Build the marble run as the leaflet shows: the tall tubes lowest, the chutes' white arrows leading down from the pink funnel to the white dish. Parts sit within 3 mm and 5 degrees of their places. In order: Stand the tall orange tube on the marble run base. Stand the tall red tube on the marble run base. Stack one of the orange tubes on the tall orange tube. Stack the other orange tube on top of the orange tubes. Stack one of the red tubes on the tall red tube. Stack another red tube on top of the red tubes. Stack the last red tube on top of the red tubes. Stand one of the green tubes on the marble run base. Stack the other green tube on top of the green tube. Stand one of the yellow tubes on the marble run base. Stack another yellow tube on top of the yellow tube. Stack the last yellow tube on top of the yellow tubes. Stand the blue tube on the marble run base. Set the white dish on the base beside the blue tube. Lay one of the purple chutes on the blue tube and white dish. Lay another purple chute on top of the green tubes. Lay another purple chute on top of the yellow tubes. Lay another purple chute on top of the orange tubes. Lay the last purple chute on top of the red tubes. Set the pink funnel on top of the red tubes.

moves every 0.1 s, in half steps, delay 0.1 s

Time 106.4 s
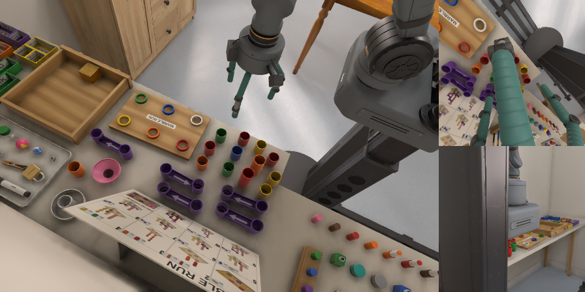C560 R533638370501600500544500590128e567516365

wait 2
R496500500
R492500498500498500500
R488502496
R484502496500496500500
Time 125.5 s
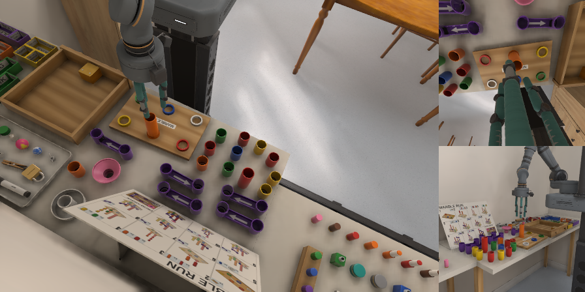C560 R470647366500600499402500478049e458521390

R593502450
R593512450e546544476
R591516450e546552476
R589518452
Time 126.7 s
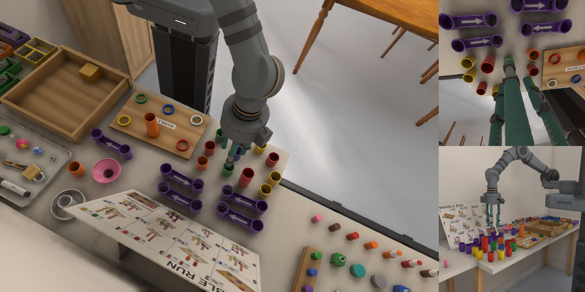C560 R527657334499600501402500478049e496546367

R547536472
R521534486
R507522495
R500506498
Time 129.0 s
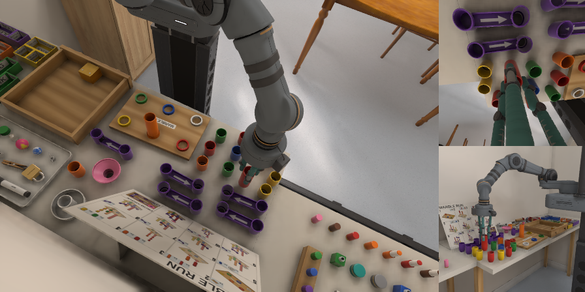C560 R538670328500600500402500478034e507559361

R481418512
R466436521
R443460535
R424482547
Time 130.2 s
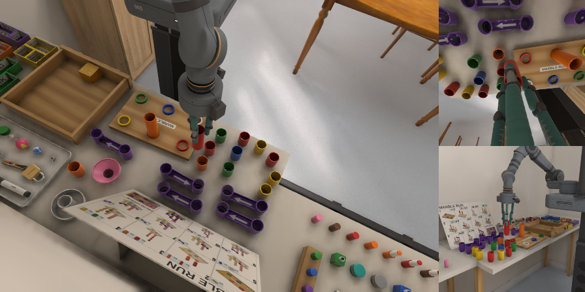C560 R498658353501600499402500479034e477536379

R460540527
R483536511
R496522504
hold
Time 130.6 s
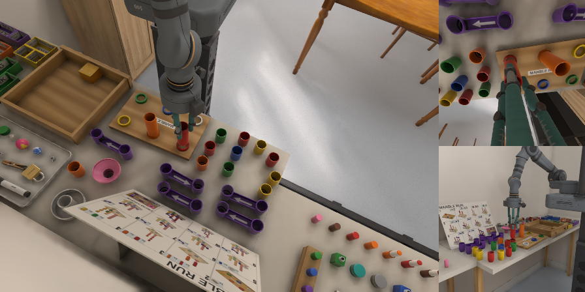C560 R489666359500600500402500479034e474539379

R500500500
hold
hold
R500502498
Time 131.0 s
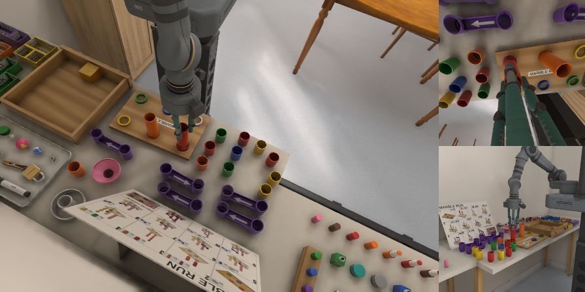C560 R489667359500600500402500479034e474540379

R500506498
R500508500
R500510500
R500512500
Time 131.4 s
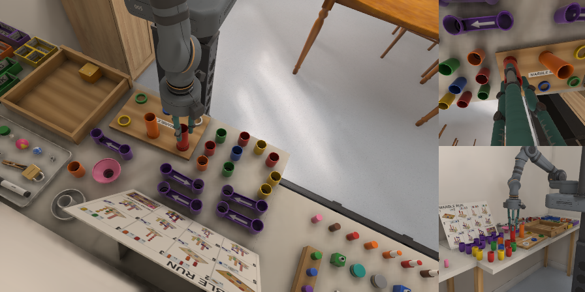C560 R489668359500600500402500479034e474540379

R500512500
R500508500
R500504500
hold
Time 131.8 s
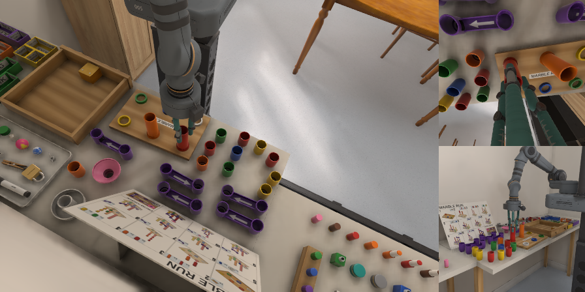C560 R489671359500600500402500479034e475542378

hold
R500500500500500500515
hold
hold
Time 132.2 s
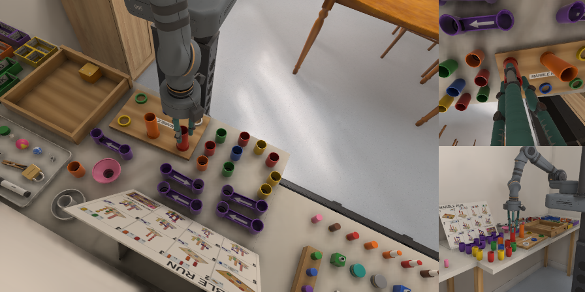C560 R489671359500600500402500479038e475542378

hold
hold
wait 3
R500480500
R500456500
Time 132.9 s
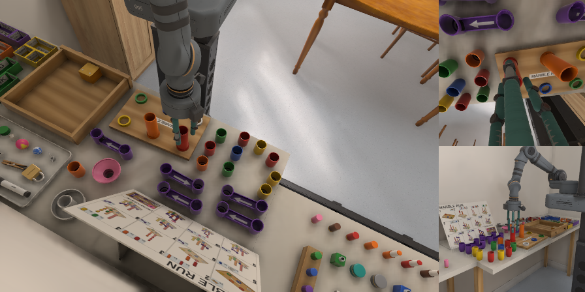C560 R489671359500600500402500479049e475542378

R500436500
R502428498
R520450482
R537480463
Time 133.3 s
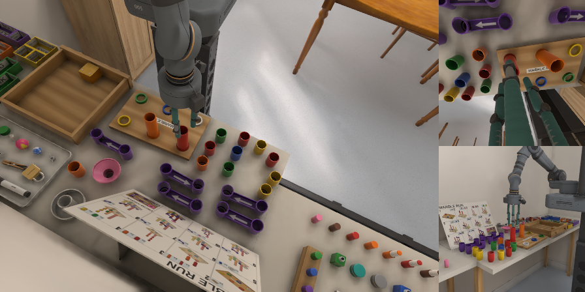C560 R489658359500600499402500479049e471533383

R553500442
R560510435500498500500
R553524444
R538540461
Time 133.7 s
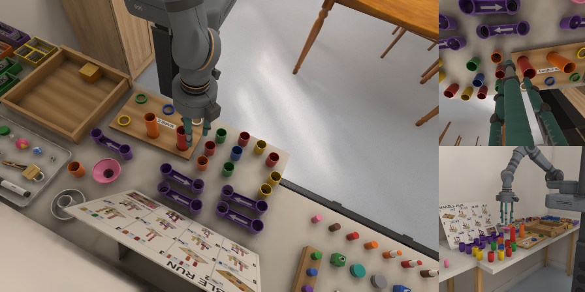C560 R501657346500600500402500478049e479538374

R522562478498498500500
R511578489e522562476
R505572494e516558481
R500552498e507538491
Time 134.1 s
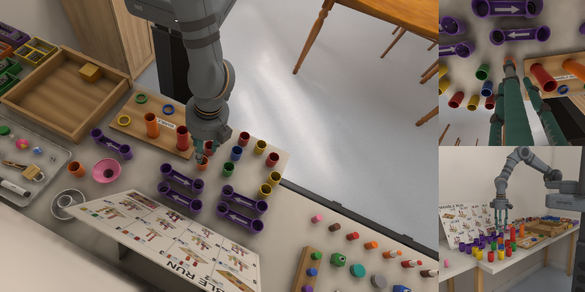C560 R505669342500600501403500477049e484547369

R498528502
hold
hold
hold
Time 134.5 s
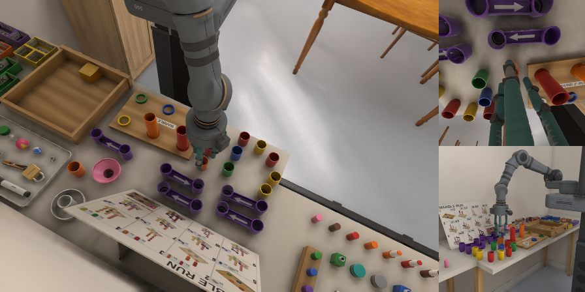C560 R505676342500600500403500477049e485553367

R502526500
R502548500
R502548498
R500536498500500500481
